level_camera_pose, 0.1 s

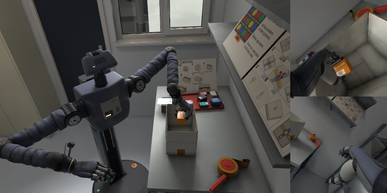R -244 809 558, 49 87 -6, 86 -50 -11, 88, tips 15 -5 124, 21 99 125, 4 99 125, -13 99 122, -28 99 105. L 171 928 1067, -22 97 2, -97 -22 9, 51, tips 15 -13 124, 24 -79 126, 7 -80 125, -10 -42 56, -22 -42 51. Base. Camera 1095, -4 57 82, 100 8 0
R439702389549587494586450489088t500500500i500500500m500500500r500500500l500500500 L543732517478597502403478509051t500500500i500500500m500500500r500500500l500500500 B500500500

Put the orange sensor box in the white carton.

R439702390550587494586450489089t501500500 L543746517479598502403478509037t501480497i499511499m500510498r500500501
